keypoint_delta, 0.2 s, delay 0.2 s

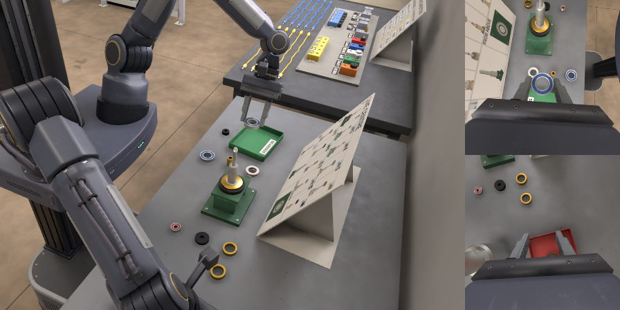R -4 657 338, 27 87 42, 85 0 -53, 54. L 107 589 875, -19 87 -46, -93 0 38, 45. Base. Camera 747, 5 64 77, 100 -8 0

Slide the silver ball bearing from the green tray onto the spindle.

R527515586482501499491501515 L478444424509499495492498503 B500500500
